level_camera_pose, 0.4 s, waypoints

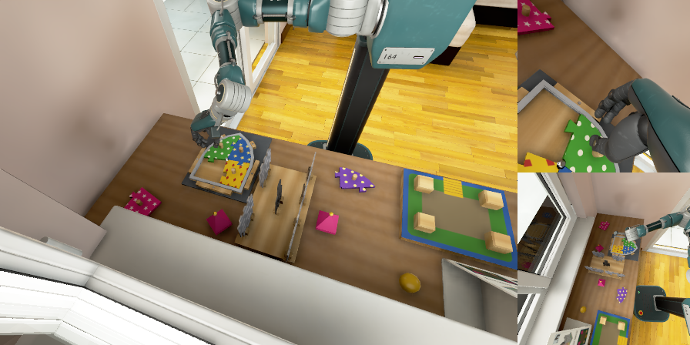R -189 594 498, 0 100 1, -97 -1 25, 24, tips 15 27 124, 24 65 126, 6 66 125, -10 41 59, -22 40 53. Base. Camera 669, -4 84 54, 100 5 0
R453649375500600501403499525024t500500500i500500500m500500500r500500500l500500500 B500500500

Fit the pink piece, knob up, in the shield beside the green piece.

R426647352499600500402499479029t500499500i500503499m500502500r500499505l500500504
